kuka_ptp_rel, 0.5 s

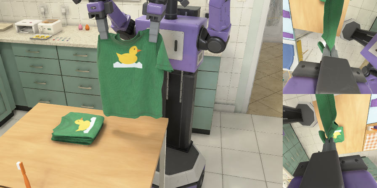R joints 138 9 60 50 12 -132 -18, 537 -75 1222, -2 10 -99, 97 22 0, 3. L joints 163 3 25 71 31 -111 -18, 495 103 1222, 3 -10 -99, -97 -22 0, 7. Torso joints 691. Base. Camera 1318 470 1504, -78 -40 -49, -45 90 -2

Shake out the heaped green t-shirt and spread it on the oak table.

R: PTP_REL {A1 3.92, A2 1.08, A3 3.26, A4 0.17, A5 -0.84, A6 -1.12, A7 2.15}
R: GRIP(0.4)
L: PTP_REL {A1 2.13, A2 -7.22, A3 -3.48, A4 -6.46, A5 6.65, A6 -12.74, A7 20.44}
L: GRIP(0.0)
